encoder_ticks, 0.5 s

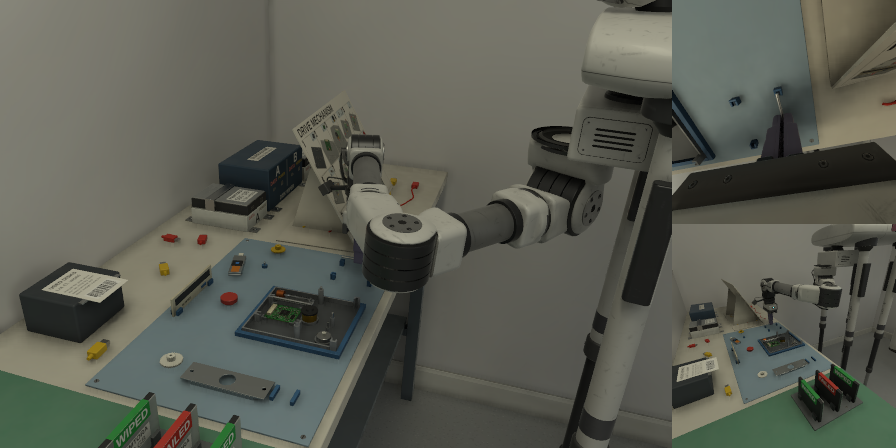R joints -67 89 86 132 87 93 107, 599 7 29, 0 0 -100, 14 -99 0, 3. Torso joints 602. Base. Camera 191 977 584, 39 -82 -42, -90 -44 3
1285,3066,3022,3546,3043,3111,3270,3,602,0,0,2048

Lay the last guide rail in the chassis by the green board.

1154,3078,2984,3475,3015,3139,3469,0,602,0,0,2048
